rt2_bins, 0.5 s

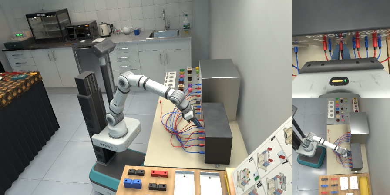R 730 -45 115, 50 17 -85, 31 -95 -1, 10. Base. Camera 998 -1059 909, -45 75 -49, 88 46 -11

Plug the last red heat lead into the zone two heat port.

0 133 129 128 128 128 128 254 128 128 128
